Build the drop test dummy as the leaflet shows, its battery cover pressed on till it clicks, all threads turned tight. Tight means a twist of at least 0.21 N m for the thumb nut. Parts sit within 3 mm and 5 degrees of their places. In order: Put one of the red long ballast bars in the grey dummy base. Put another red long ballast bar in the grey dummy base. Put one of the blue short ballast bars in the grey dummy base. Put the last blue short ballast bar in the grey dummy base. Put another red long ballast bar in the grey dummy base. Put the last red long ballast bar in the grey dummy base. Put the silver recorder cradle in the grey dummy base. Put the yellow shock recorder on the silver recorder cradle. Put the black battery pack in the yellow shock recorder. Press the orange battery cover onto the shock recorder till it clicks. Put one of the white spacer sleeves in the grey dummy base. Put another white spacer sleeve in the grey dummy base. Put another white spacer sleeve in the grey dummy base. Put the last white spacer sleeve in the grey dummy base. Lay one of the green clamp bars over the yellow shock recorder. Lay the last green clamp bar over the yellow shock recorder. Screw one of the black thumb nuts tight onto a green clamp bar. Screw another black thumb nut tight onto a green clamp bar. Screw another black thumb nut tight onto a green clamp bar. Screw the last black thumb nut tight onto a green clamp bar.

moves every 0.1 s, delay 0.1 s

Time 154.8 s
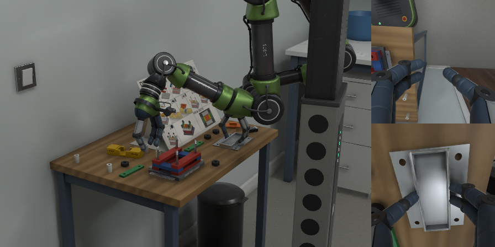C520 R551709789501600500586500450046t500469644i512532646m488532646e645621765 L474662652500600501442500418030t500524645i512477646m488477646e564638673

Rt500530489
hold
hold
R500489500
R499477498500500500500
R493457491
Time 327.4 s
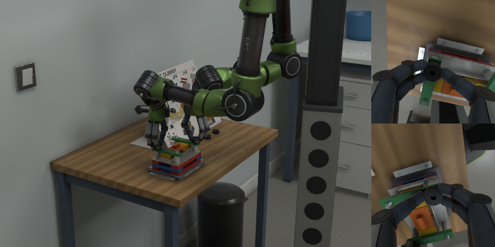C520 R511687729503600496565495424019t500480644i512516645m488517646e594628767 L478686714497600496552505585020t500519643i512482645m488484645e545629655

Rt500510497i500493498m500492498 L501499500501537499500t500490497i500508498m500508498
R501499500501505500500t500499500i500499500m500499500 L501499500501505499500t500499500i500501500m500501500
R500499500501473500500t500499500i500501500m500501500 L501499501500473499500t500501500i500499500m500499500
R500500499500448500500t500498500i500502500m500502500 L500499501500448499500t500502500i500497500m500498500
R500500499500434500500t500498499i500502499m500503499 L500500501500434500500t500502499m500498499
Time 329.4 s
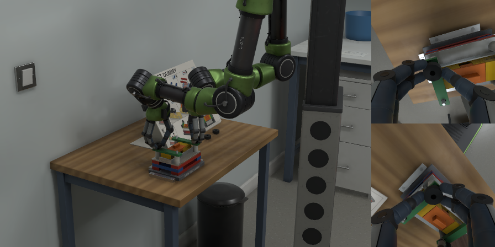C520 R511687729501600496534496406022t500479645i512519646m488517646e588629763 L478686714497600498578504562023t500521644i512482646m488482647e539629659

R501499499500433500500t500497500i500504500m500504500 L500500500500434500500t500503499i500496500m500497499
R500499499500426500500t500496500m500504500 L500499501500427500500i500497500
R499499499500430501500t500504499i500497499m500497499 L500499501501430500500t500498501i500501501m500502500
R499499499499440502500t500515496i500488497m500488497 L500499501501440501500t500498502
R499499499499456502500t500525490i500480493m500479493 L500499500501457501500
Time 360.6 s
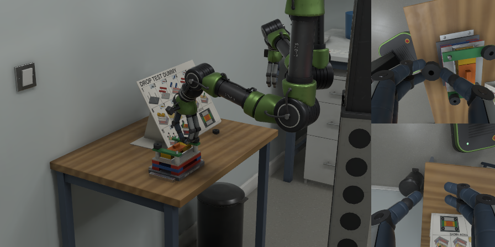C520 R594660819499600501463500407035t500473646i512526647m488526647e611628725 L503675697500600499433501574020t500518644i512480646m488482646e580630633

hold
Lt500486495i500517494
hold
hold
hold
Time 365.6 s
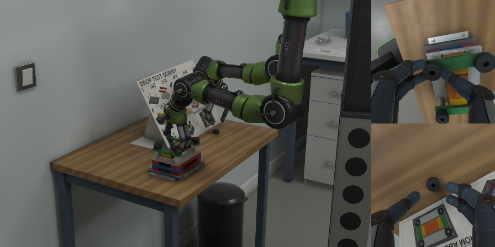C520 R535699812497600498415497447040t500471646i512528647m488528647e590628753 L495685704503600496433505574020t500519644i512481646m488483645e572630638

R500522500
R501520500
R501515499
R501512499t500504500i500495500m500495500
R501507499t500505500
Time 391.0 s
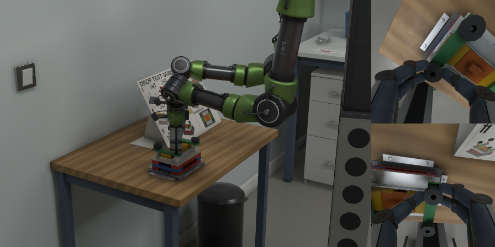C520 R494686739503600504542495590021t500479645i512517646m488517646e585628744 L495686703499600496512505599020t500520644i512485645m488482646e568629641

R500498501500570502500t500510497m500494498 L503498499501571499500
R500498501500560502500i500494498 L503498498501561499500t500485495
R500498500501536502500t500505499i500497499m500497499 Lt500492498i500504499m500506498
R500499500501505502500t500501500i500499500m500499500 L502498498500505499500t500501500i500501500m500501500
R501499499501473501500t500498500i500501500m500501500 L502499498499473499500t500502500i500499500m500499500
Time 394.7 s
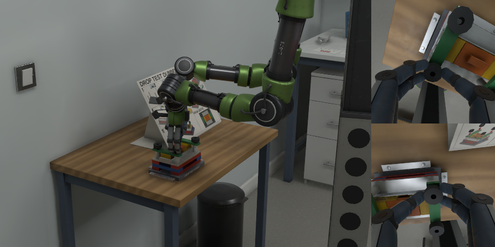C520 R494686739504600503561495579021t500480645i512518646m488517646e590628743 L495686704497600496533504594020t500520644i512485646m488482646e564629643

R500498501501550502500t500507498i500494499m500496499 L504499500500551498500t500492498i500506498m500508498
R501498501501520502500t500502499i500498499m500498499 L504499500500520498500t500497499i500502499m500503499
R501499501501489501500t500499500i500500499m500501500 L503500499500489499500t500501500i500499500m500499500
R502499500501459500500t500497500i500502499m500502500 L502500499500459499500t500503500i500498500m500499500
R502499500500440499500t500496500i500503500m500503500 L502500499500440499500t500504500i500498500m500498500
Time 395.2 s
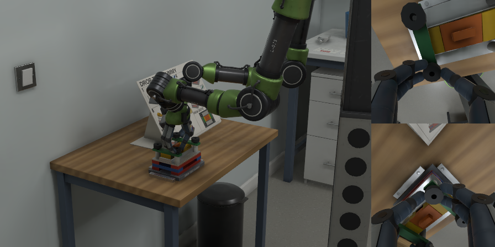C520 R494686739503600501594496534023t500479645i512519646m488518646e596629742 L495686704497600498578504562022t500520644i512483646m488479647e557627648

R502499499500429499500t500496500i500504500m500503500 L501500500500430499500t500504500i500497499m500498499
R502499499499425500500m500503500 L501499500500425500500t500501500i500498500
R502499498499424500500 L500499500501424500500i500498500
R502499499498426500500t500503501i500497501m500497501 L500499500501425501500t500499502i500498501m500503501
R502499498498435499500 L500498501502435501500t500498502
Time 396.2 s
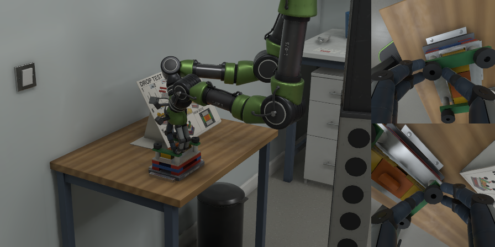C520 R495686739499600504472496596023t500479645i512519646m488518646e576625745 L495686704502600497444504583023t500520645i512480646m488482646e573630638

R500499500500570500500 L502499500500570501500t500486495
R500499500500574501500t500511497i500493498m500493498 L502499500501574500500t500488496i500510497m500506498
R500499501500576501500t500509497i500494498m500494498 L502499500501576500500t500489496i500509497
R500499501500574502500i500495498m500495498 L502499500501574499500t500490497i500509498m500505499
R499499501500565502500t500508498m500496499 L502499500501566499500t500491497i500508498m500504499
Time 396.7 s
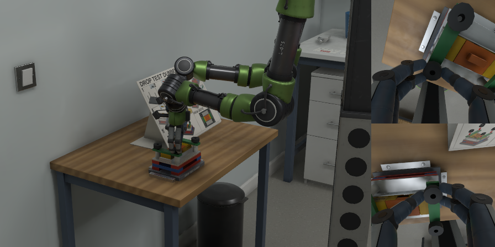C520 R495686739504600504561495579021t500479645i512518646m488516646e589628743 L495686704498600496533505594020t500519645i512481646m488484646e564629643

R499499501501550502500t500506498i500497499m500497499 L502498500501551499500t500494498i500506498m500503499
R500499501501520502500t500502500i500499500m500499500 L501498500500520499500t500498499i500502499m500502499
R501499501501489501500t500499500i500501500m500500499 L501499501500489499500t500501500i500500499m500500499
R502499500500459501500t500497500i500501500m500501500 L500499501499459499500t500502500i500499500m500499500
R502499500500440500500t500496500i500503500m500503500 L500499501500440500500t500503500i500497500m500497500
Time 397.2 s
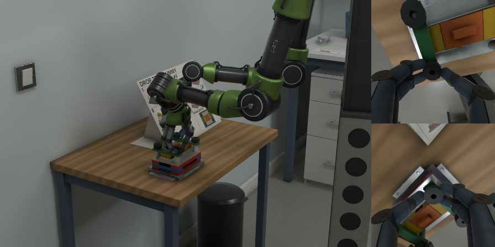C520 R494686739504600502594496534023t500479645i512519647m488517646e595629742 L496686704497600498578504562023t500520645i512480646m488482646e557627647

R501499499499429500500t500496500i500504500m500504500 L500499501500430500500t500504500i500496500m500497500
R501499499499426500500t500496500i500505500m500508500 L500499500501426500500m500497500
R501498498499425500500t500496500i500504500m500506500 L500499500501425500500
R501498499499426500500t500504500i500496500m500498500 L500499499501427501500t500497501i500504501m500503501
R501498499499435499500t500505500i500495500 L500499500501435501500
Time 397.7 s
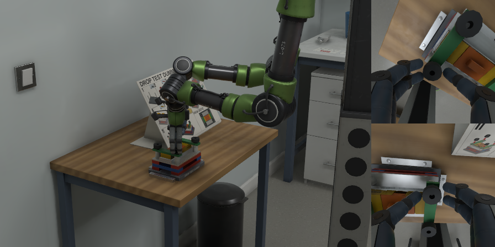C520 R495686740501600505528495596035t500472645i512524647m488524646e585628744 L495686704501600496496505600031t500525645i512476646m488478646e568629641

R501499499499449499500 L500499500501450502500t500496500
R501499499499480499500t500505500m500497500 L500499501501480502500t500497499i500503499m500503499
R501499499499511499500t500503499i500498499 L501499501500512501500t500492497i500506498m500506498
R501499500500542499500t500510497i500492498m500493498 L502499500500541500500t500498500i500502499m500500499
R500499500500560500500t500516494i500487496m500488496 L502499500500560500500t500499500i500503499m500502499
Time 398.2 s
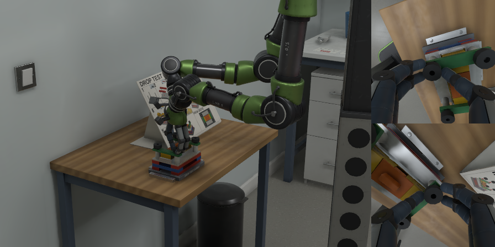C520 R495686739499600504472496596024t500478645i512520646m488519646e577625745 L495686704502600497444503583023t500520645i512480647m488482647e573630638

R500499500500570500500t500516494i500487496 L503499500501570500500t500495499i500505499m500504499
R500499500500574501500m500491497 L503499500501574500500t500491497i500507498m500507498
R500499501500575501500t500514495i500490497m500493498 L502499500501575500500t500490496
R500499501500574502500t500512496i500491497m500494498 L502499500501574500500t500491497m500505499
R500498502500565502500t500511496 L502499500501565500500t500493498i500505499m500504500
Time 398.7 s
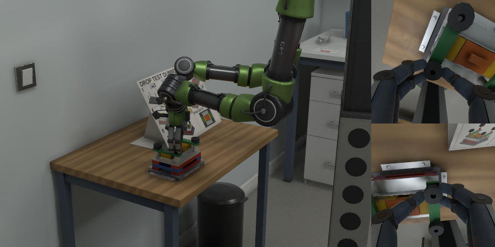C520 R495686739504600503561495579020t500479645i512517646m488516646e589628743 L495686703498600496533504594021t500520645i512482646m488484646e564629643

R500498502501551502500t500508497i500494498m500496498 L502498500501551499500t500495499i500504499m500503500
R500498501501520502500t500503499i500498499m500499499 L502498501500520499500t500498500i500501500m500501500
R500499501501489501500t500499500i500501500m500501500 L501499501500489499500t500501500i500500499m500500499
R501499501501459501500t500498500i500502500m500502500 L501499501499459500500t500502499i500498499m500498499
R501499501500440500500t500497500i500503500m500503500 L500499501500440500500t500504499i500497499m500498499
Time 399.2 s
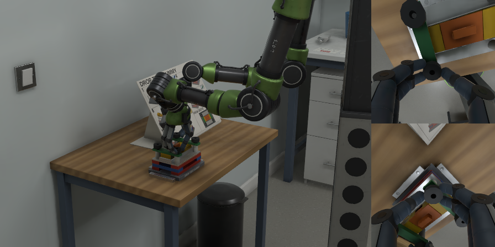C520 R494686739504600501594496535022t500478645i512519646m488517646e595629742 L496686704497600498579503562022t500520645i512480647m488482647e557627647

R501499500499430500500t500496500i500504500m500504500 L500499500500429500500t500505500i500496500m500497500
R501499499499426500500 L500499500501425500500i500495500m500494500
R501498498499425500500 L500499500501424500500i500497501
R501498499499426500500t500503500i500496500m500498501 L500499500501426501500t500497501i500504501m500503501
R502498499499435499500 L499498501501435502500i500504500m500504500
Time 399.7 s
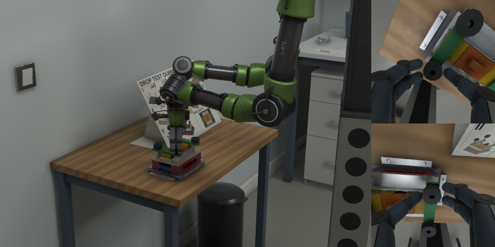C520 R495686740501600505528495596031t500474645i512523646m488521646e585627744 L495686703501600495497505600033t500525645i512475646m488476646e568629641

R502499499499447499500t500504501 L499498501502447502500t500496500i500505500m500505500
R502499499499467499500t500504500 L499498501502466502500t500497499i500502499m500501499
R501499499499483499500t500502500i500501500 Lt500489497i500509498m500508498
Rt500506498i500494498m500494498 L501499500500494501500t500484494i500513496m500512496
Rt500509496i500491497m500492497 Lt500485494i500513496m500513496
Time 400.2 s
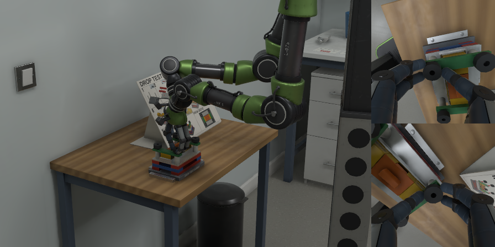C520 R495686739498600503460496592024t500478645i512520647m488519647e575625745 L495686704503600498434503575023t500520645i512480646m488481646e573630638

Rt500505498i500493498m500495498 Lt500487495
Rt500505498i500493498m500496499 Lt500489496i500510497m500509497
R500499499500508500500t500507498i500491498m500495499 L502499500500507500500t500491497i500508497m500507498
R500500499501520500500 L502500500500520500500t500492497
R499500499501538501500t500508498m500493498 L502500500500538500500t500492498i500507498m500506499
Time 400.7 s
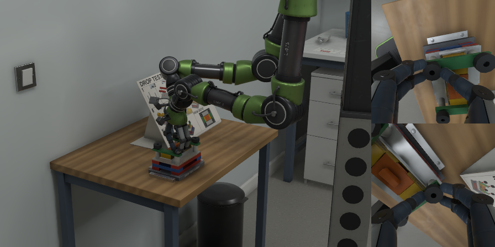C520 R495686739499600503463497593021t500480644i512519646m488516646e575624745 L495686704502600497436503576020t500519644i512482646m488482646e573630638

R499500499501555501500t500509497i500491497 L502500500500555500500t500492498
R499500499500567501500t500510497i500490497m500493498 L502500500500567500500
R499500500500573501500t500511497m500492498 L502500500501573500500t500492497i500506498m500504498
R498500500500575501500t500510497m500493498 L502500500501575500500t500493498i500505499m500503499
R499500501500575502500 L502500500501575500500t500494498i500504499
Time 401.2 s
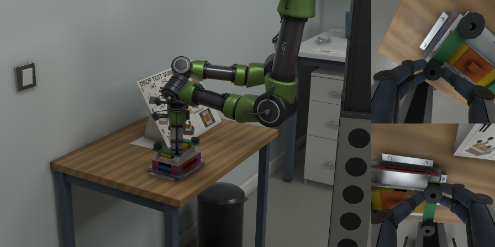C520 R495686739503600504543495590020t500480644i512518646m488515646e585627744 L495686704499600496513504599020t500520645i512482646m488483646e568629641

R499500501500570502500t500508498i500492498m500494498 L502500499500570499500
R499499501500560503500m500495498 L502500499500560499500
R499499501500536502500t500504499i500496499m500497499 L502500500500536499500t500497499i500503499m500502499
R499500501501504502500t500500499i500499500m500499500 L502500500500504499500t500500501i500501500m500501500
R500500501501472501500t500498500i500501500m500501500 L501500500500472499500t500502500i500499500m500499500
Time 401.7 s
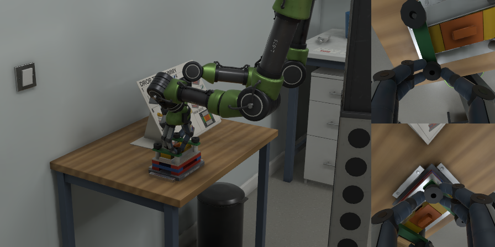C520 R494686739504600501595496530021t500480645i512519647m488516646e595629742 L496686704497600498582504558021t500519645i512481647m488482646e556627648

R501500501501448500500t500497500i500502500m500502500 L500500500500448500500t500503500i500497500m500498500
R501500500500434500500t500496500i500503499m500504499 L500500500500434500500t500504500i500496500m500496500
R501499499499427500500t500496500i500504499 L500499500500427500500t500505500i500495500m500495500
R501499499499424500500m500503500 L500498500501424500500t500505500m500495500
R502499499499423500500i500503500m500505500 L500498500501424501500t500502500
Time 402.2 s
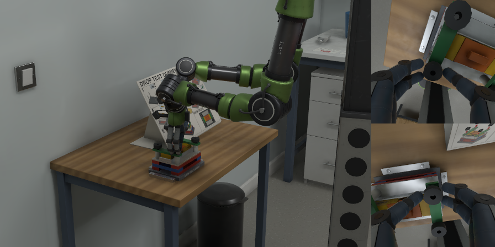C520 R495687739502600504549495587030t500475644i512523646m488520646e589628743 L495686703500600495519505598031t500525645i512476647m488477646e564629643

R502499499499429499500t500503501i500496501m500498501 L500498501502429501500t500496500i500505500m500505500
R502499499499439499500t500503501i500496501 L499498501502440502500t500496500m500504500
Rt500503501 L499498502t500496500m500505500
R501499499499494499500t500504500i500497500 L500499501501496502500i500502499m500501499
R501499499499527499500t500506499i500495499m500496499 L501499501500527501500t500488496i500509497m500509497
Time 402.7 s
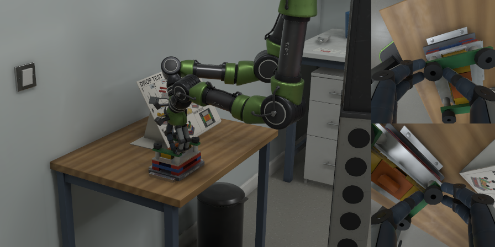C520 R495686739498600504468496595026t500477646i512520647m488519647e576625745 L495686704503600497440504580026t500523645i512480647m488480646e573630638

R501499500500552500500t500511496i500491497m500491497 L502499500500552501500t500481493i500515495m500515495
R500499500500566500500m500492497 L502499500500566500500t500481492i500514495
R500499500500572501500t500509497m500493498 L502498500501573500500t500482493i500512496
R500499500500574501500 L502498500501575500500t500484494i500510497m500511497
R500498501500575502500 L502498500501576500500t500485495i500509497m500510497
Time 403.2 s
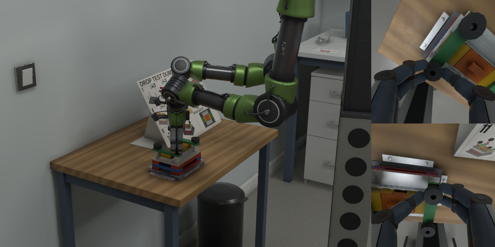C520 R494687739503600504543495590021t500479645i512517646m488517646e585627744 L495686704499600496512505599020t500520644i512484645m488483645e568629641

R500498501500570502500 L503498500501570499500t500486495m500509497
R500498501500560502500 L502498499501560499500t500487496i500508497
R500498500t500505499i500497499m500497499 L502498500t500494498i500504499m500505499
R500498500501504502500t500499500i500499500m500499500 L502498500500504499500t500501500i500501500m500501500
R501498499501473501500t500498500i500501500m500501500 L501499500500472499500t500502500i500499500m500499500
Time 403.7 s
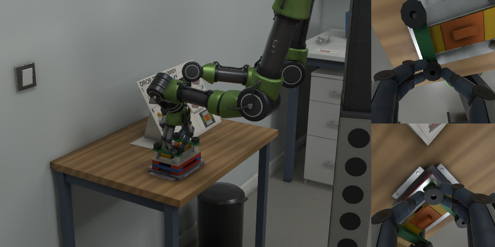C520 R494687739504600501595496530022t500479645i512518646m488518647e595629742 L495686703497600499582504558021t500520645i512483646m488482646e557627648

R502499499501448500500t500497500i500502500m500502500 L501499500500448500500t500503500i500498500m500498500
R501499499500434500500t500496500i500504500m500504500 L501499500500433500500t500504500i500497500m500497500
R501499499499427500500m500504500 L501499500500427500500i500497500
R501499499498425500500t500498500i500505500m500505500 L500499500501424500500t500501500i500497500
R501499498498424499500m500504500 L499499500501424500500i500496500m500497500
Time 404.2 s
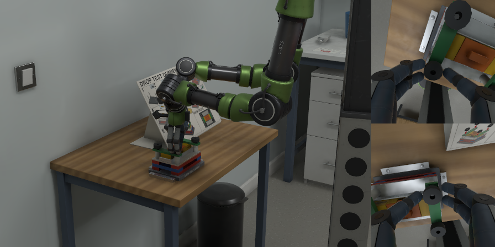C520 R495686740502600505548495588031t500474645i512522647m488522647e589628743 L495686703500600495519505598029t500525645i512479646m488478647e564629643

R501499499499429499500t500505500i500496500m500496500 L499499501502429501500t500497501i500503500m500503500
R502499499499439499500m500495500 L499498502502439502500
R502499499499464499500 L500498502502464502500t500498500i500502500m500502500
R502499499499496499500i500499499m500499499 L501499501501496502500t500490496i500507497m500507497
R501499499500528499500t500508497i500495498m500495498 L502499500500527501500t500483494i500513496m500514496
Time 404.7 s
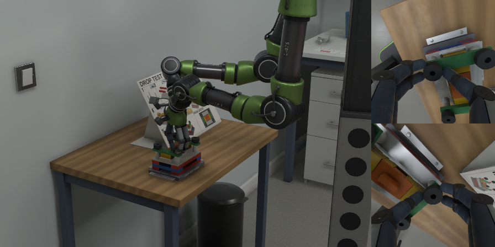C520 R495686739498600504467496594025t500477646i512519647m488519647e576625745 L495686704503600497440504580025t500522645i512481646m488480647e573630638

R501499500500552500500t500513495i500491497m500491497 L502499500500551501500t500484494i500513496m500514496
R500499500500566500500t500514495i500490497m500490497 L503499500500566500500t500482493i500512496m500514495
R500498501500572501500t500514494i500490496m500490496 L503499500501573500500t500483494i500510497m500513496
R500498501500575501500t500516494i500490496m500489496 L503499500501576500500t500485494i500509497m500511496
R500498501500575502500i500490497 L503499500501576500500t500486495i500508497m500510496
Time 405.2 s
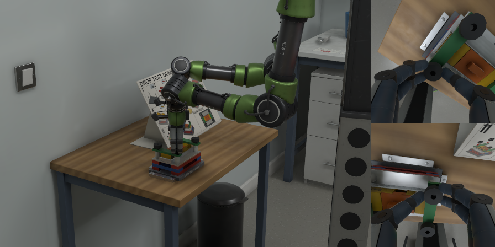C520 R494687739503600504542495590021t500479644i512517645m488517645e585628744 L495686703499600496512504599020t500520644i512484645m488483646e568629641

R500498501500570502500 L503498500501570499500t500487496i500507498m500510497
R500498501500560502500 L503498499500560499500t500488496m500509497
Rt500508497i500495498m500495498 L503498499500536499500t500494498i500504499m500505499
R500498500501505502500t500499500i500500499m500499500 L502499500500505499500t500501500i500501500m500501500
R501498500501473501500t500498500i500501500m500501500 L501499500500472499500t500502500i500499500m500499500
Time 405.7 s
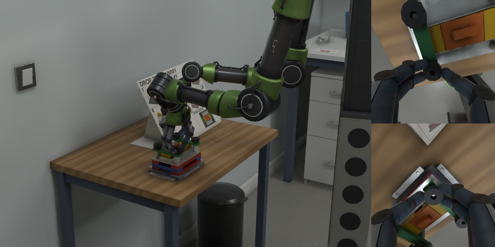C520 R494687739505600501595495530021t500479644i512517646m488518646e595629742 L495686704496600498582504558021t500520644i512483646m488482647e557627648

R502498500501448501500t500497500i500502500m500502500 L501499500500448499500t500503500i500498499m500498499
R501498499500434500500t500497500i500503500m500503500 L501499500500433500500t500504500i500497499m500497499
R501499498499427500500m500503500 L501499500500426500500
R501499498499425500500 L500499500501424500500t500501500i500498500
R501499499498424500500i500503500m500503500 L499499501501423501500i500496500m500497500
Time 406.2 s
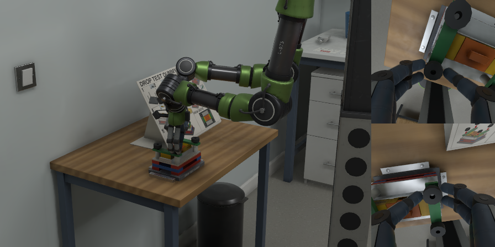C520 R495686739502600505548495588029t500475645i512521646m488521646e589628743 L496686703500600495519505598029t500525645i512480645m488478646e564629643

R501499499499430499500t500503501i500498501m500498501 L499499501502429501500t500497501i500502501m500503501
R501499499499440499500m500497501 L499498502502439502500
R502499499499457498500t500504501 L499497502502456502500t500502501i500503501
R502499499499475499500t500501500i500499500m500499500 L500498501501475502500t500497499i500500499m500501499
Rt500505498i500497499m500497499 Lt500488496i500507498m500508497
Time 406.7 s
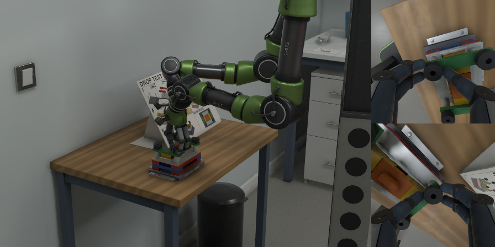C520 R495686739498600503464496593025t500477646i512519647m488519647e576625745 L495686703503600497437504577027t500524646i512481646m488480647e573630638

Rt500510496i500493497m500493497 Lt500480493i500513496m500514495
Rt500511496i500491497m500492497 Lt500481493i500514496m500515495
R501498500t500511496i500490497m500491497 Lt500484494i500511496
R501498500500502500500t500508497i500492497m500494498 L501499500500502500500t500487495i500509497m500512496
R500498500501512500500 L502499500500514500500t500488496i500508497m500511496
R500498499501525500500i500493498 L502499500500528500500t500489497i500507498m500510497
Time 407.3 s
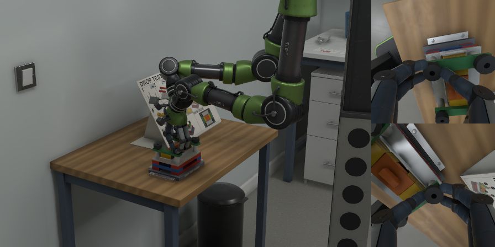C520 R495687739499600503459497591021t500480644i512518646m488517646e575624745 L495686704502600497433503574020t500519644i512483646m488482646e573630638

R500498499501541500500 L502499500500547500500t500490497
R500498500500553501500 L503499500500561500500i500506498m500509498
R499498500500561501500 L503499500501571500500
R499498500500564501500t500510497i500492498m500493498 L503499500501575500500m500509497
R499498500500565501500t500512496i500491497m500492497 L503499500501576499500m500508497
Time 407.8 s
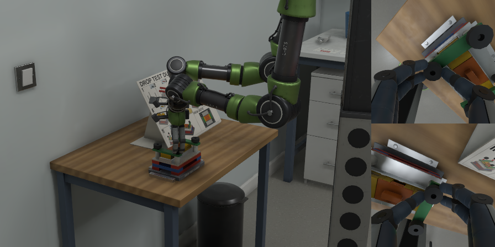C520 R495687739501600504514495599021t500479644i512518646m488517646e582627744 L495686704500600495491505599020t500520645i512484646m488482646e569629640

R500498501500563502500t500514495i500490496m500491497 L503499499501574499500t500491497i500505498m500507497
R500498501500556502500t500512496i500491497m500492497 L503499499500565499500m500507498
R500498501500543502500t500509497i500493498m500494498 L502499499500550499500t500494498i500504499m500505498
R500498500500517501500t500503499i500498499m500498499 L502499499500520499500t500498500i500501500m500502500
R500498500500490501500t500499500i500501500m500501500 L501499499500488499500t500501500i500499500m500499500
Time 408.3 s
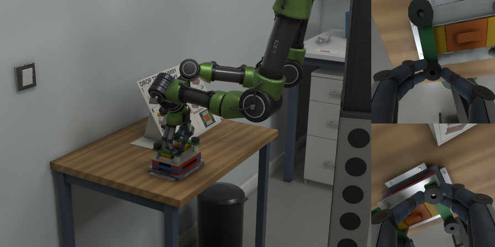C520 R494687739504600502583496555021t500480644i512518646m488517646e593629742 L495686704496600498578504563021t500520645i512483646m488481646e557627647

R501498500501464500500t500498500i500502500m500502500 L501499500500458499500t500502500i500498500m500498500
R501499500501448500500t500497500i500503500m500503500 L501500500499439500500t500504500i500497500m500497500
R502500499500438500500t500496500i500503500m500503500 L500499500500429500500t500504500i500496500m500496500
R502500498499435500500t500497500 L500499500500425500500
R502499499499434500500t500499500i500503500m500503500 L499498500501424501500i500497500m500497500
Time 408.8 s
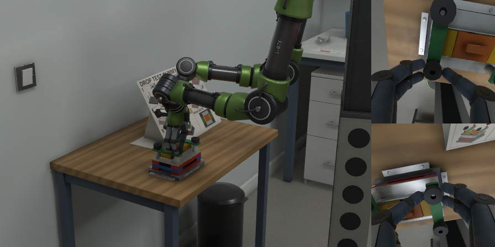C520 R494686739502600504553495585028t500476644i512521646m488521646e589628743 L496686703499600496539504592028t500524645i512479646m488478647e563628644

R502499499499436499500t500502501i500496500m500497500 L499499501501425501500t500497501i500503501m500505500
R502499499499444499500t500503501 L499498501502434502500
R502499499499457498500t500503501 L499498502502449502500t500501500i500501500m500502500
R502499499500483499500i500499500m500501500 L499498500502479502500t500493497i500503498m500503498
R501499499500510499500t500506498i500496499m500496499 L497498499501510502500t500482494i500512496m500511496
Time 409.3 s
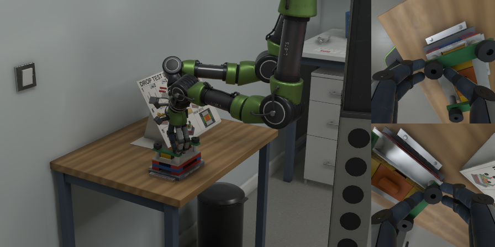C520 R495686739498600503468496595025t500477646i512519646m488519646e575625745 L496686704504600497442505581029t500525646i512479647m488480647e573630638

R500500499500535499500t500512496i500492498m500492498 L499499498500540501500t500476491i500517494m500517494
R500500499500552500500t500507497i500494498m500495498 L501499499500559501500t500478491i500517494m500516495
R500499499500561501500m500495499 L501499499500570501500t500478490
R500499499500564501500t500507498 L501499499501574500500t500480492i500513495m500512496
R499499499500564501500t500508497i500495498m500494498 L501499499501576500500t500482493i500512496m500510496
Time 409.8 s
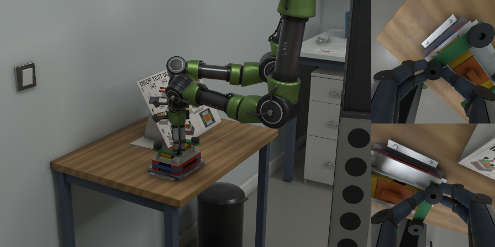C520 R495686739501600504514496599021t500479645i512517646m488518646e582627744 L495686704500600495491505599019t500520644i512483645m488485645e569629640

R499499500500563501500t500510497i500493498m500493498 L501499499501575499500t500484494i500511496m500509496
R499499500500556501500 L501499499501566499500t500485495i500510497m500509497
R499498500500543502500t500506499i500496499m500495499 L501498500501551499500t500489497i500507498m500506498
R500498499500517501500t500502500i500499500m500498500 L501498500501520499500t500496499i500503499m500502499
R501499499500490501500t500498500i500501500m500500499 L501499500500489499500t500501500i500499500m500499500
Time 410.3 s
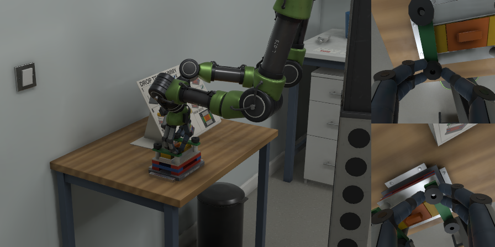C520 R494686739504600502583495555020t500480644i512517646m488518646e593629742 L496686703496600498577504563020t500520644i512483646m488484645e557627647

R501499499500465500500t500497500i500502500m500501500 L500499501500459500500t500502500i500499500m500499500
R502499499500448500500t500496499i500503499m500502499 L500499500500440500500t500503500i500497500m500498500
R501499499500439500500t500496500i500503500m500503500 L500499500500430500500t500503500i500497500m500498500
R502499498499435500500i500503500 L500499500501426500500t500503500i500497500m500498500
R502499499499435500500i500504500m500503500 L500499500501425500500
